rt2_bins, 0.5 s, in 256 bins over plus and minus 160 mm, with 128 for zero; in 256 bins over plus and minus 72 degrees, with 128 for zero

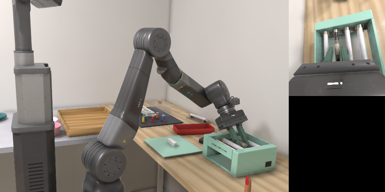R 585 -54 76, 16 -58 -79, -98 -4 -17, 25. Base. Camera -157 -910 480, 36 91 -21, 93 -36 3

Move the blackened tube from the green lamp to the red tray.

0 128 128 131 128 128 128 255 128 128 128
